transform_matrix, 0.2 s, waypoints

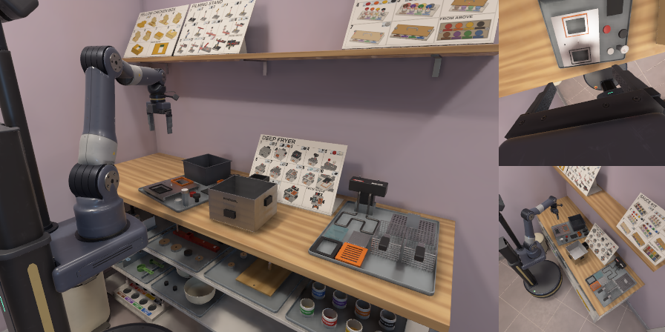R 468 188 313, -1 0 -100, 1 -100 0, 110. Base. Camera -357 -882 563, 78 55 -31, 58 -82 0
matrix: 1.000 0.009 -0.006 0.468 0.009 -1.000 -0.002 0.188 -0.006 0.002 -1.000 0.313; gripper: 0.110
base: 0.000 0.000 0.000

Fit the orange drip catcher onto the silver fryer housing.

matrix: 1.000 0.009 0.002 0.516 0.009 -1.000 -0.002 0.190 0.002 0.002 -1.000 0.295
base: 0.000 0.000 -0.001
